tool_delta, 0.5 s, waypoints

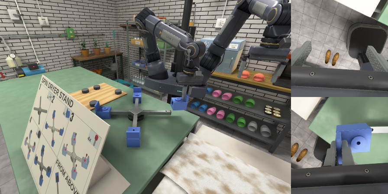R 207 309 571, 0 100 1, -100 0 -9, 8. L 475 183 527, 0 100 0, -92 0 39, 110. Base. Camera 1250, 1 48 88, 100 -2 0

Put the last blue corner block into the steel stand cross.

R507487545500501509492 L500501500 B500500500
